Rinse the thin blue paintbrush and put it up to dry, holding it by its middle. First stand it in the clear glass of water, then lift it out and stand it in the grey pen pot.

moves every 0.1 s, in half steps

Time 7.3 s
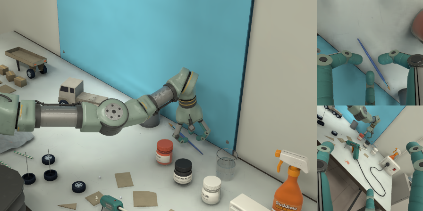C530 R450713451542507590590485459142t500418647i571541647m429541647e364740382 L535754628516598510418519447034t500525632i521488632m478487632e469706582

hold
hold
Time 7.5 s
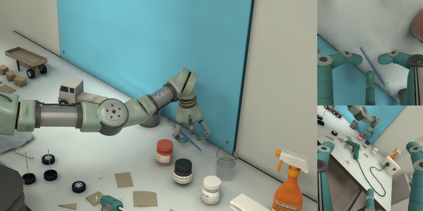C530 R450713451542507590590485459142t500418647i571541647m429541647e364740382 L535754628516598510418519447034t500525632i521488632m478487632e469706582

L487502537502496496500t500499500i499500500m501501500
L479506572503490494500t500496499i495503498m504503498
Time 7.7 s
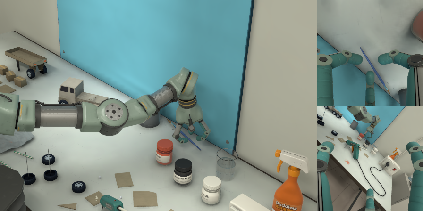C530 R450714451542507590590485459142t500418647i571541647m429541647e364740382 L535754629516598511418519447033t500525632i521488632m478488632e468706582

L475518598505486493500t500496500i497502500m502501500
L480528596505484493500t500497499i496502498m504502498
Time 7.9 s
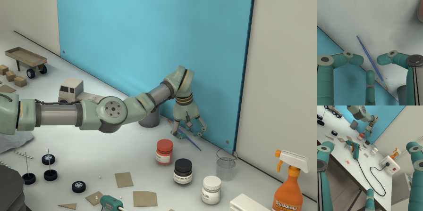C530 R450714451542507590590485459142t500418647i571541647m429541647e364740382 L533755637518598513421522443027t500522632i518490632m481489631e467706587

L488540575505484493500t500493497i492505495m509505495
L496542550505486493500t500500499i498501500m501501500
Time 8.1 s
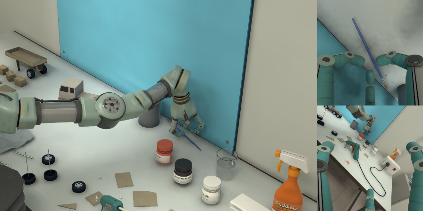C530 R450713451542507590590485459142t500418647i571541647m429541647e364740382 L532759645519597515424524440022t500520631i516491630m483490630e465706593

L501538524t500497499i495503499m504502499
L501530510502496496500t500503503i505497504m496498504
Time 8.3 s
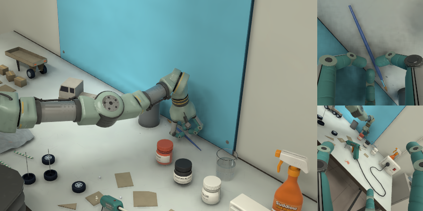C530 R450714451542507590590485459142t500418647i571541647m429541647e363740382 L532762648520597517426526438018t500519630i514492630m485492630e464707596

Lt500502502
L496506499i505497502
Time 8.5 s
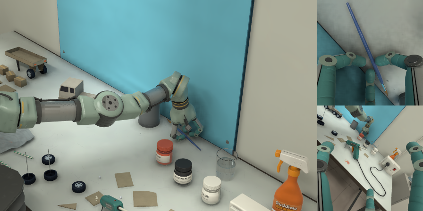C530 R450714451542507590590485459142t500418647i571541647m429541647e364740382 L532765649520596517427527437022t500519632i516491632m483491632e463708597

Lt500502501
hold
Lt500503501
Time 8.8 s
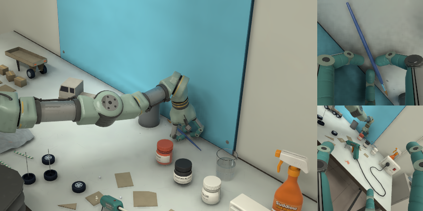C530 R450714451542507590590485459142t500418647i571541647m429541647e364740382 L532765649520596517427527437025t500519631i518489632m482490633e463708597

Lt500497501i496502500m504502500
L496502499t500496501
Li496502500m505502500
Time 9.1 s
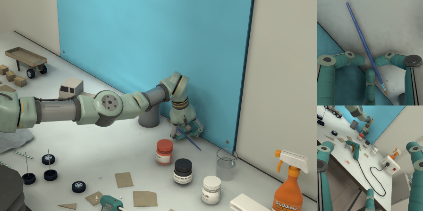C530 R450714451542507590590485459142t500418647i571541647m429541647e364740382 L532765648520596517427527437020t500517632i516491633m484491633e463708597

L498502502t500496501i496503500m505502500
Lt500497501i496503500m504503500
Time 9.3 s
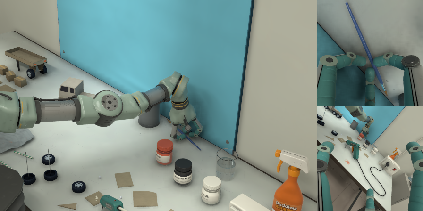C530 R450714451542507590590485459142t500418647i571541647m429541647e364740382 L532765649520596517427526437016t500515632i514491633m486492633e463708597

Lt500496501i496503500m504503500
Lt500496500i495502500m505503500
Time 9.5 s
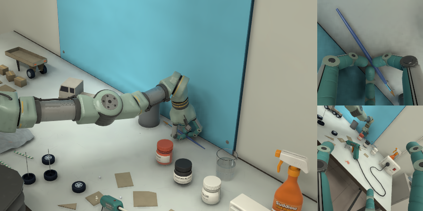C530 R450714451542507590590485459142t500418647i571541647m429541647e364740382 L532765649520596517427527437010t500513633i512494633m489493633e463707598

Lt500501500i498501500
Lt500501499i500500499m505504499
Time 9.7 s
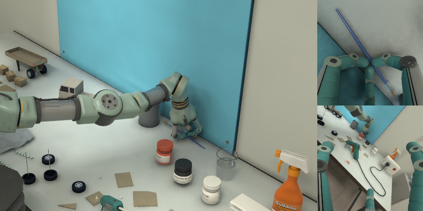C530 R450714451542507590590485459142t500418647i571541647m429541647e364740382 L532765649520596517427527437007t500512633i510494633m491493634e463707598

Lt500499499i499501499
L496500498500500500500t500496499i497503498m503503497
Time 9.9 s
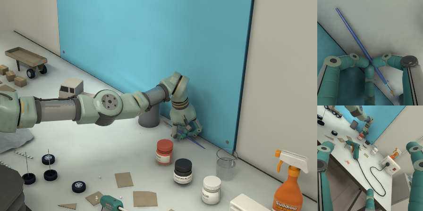C530 R450714451542507590590485459142t500418647i571541647m429541647e364740382 L532765649520596517427527437007t500513632i510494633m493494634e463707598

Lt500494497i494504496m505505494
hold
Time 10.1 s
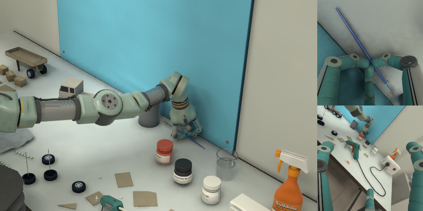C530 R450714451542507590590485459142t500418647i571541647m429541647e364740382 L532765649520596517427527437006t500513633i509494632m493494634e463707598

Li496504497m504505495
L498500498
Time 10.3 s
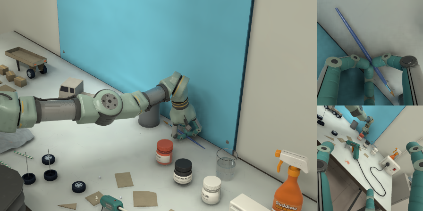C530 R450714451542507590590485459142t500418647i571541647m429541647e364740382 L532765649520596517427527437005t500512633i507494632m494494633e463707598

L498502498
hold
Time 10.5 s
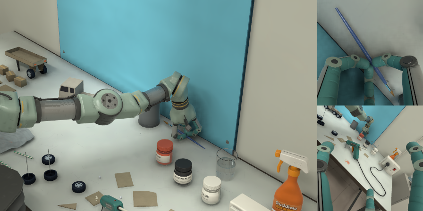C530 R450714451542507590590485459142t500418647i571541647m429541647e364740382 L532765649520596517427526437005t500513633i507494632m494494633e463707598

hold
hold
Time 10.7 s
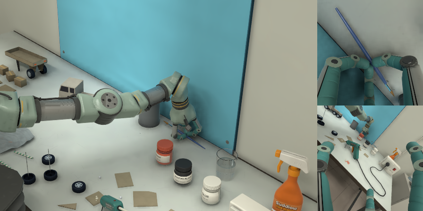C530 R450714451542507590590485459142t500418647i571541647m429541647e364740382 L532765649520596517427526437005t500512633i507494632m494494633e463707599

Li498505498m503506497
hold
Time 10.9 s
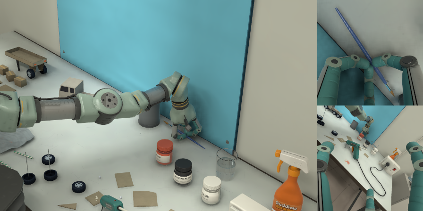C530 R450714451542507590590485459142t500418647i571541647m429541647e364740382 L532765649520596517427526437005t500512633i507494632m494494633e463707599

hold
L498490498
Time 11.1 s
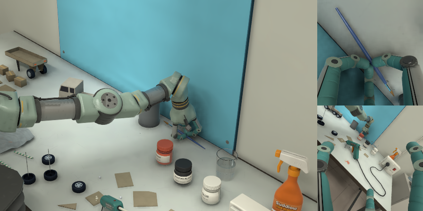C530 R450714451542507590590485459142t500418647i571541647m429541647e364740382 L532765649520596517427526437005t500513633i507494632m494494633e463707599

L498478498
L499460496497500496500
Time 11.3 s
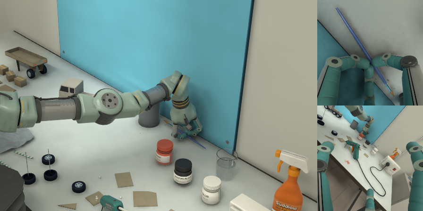C530 R450714451542507590590485459142t500418647i571541647m429541647e364740382 L533764649520596517427526437004t500513633i507494632m494494633e463707598

L499444494491500489500
L500426488482500482500
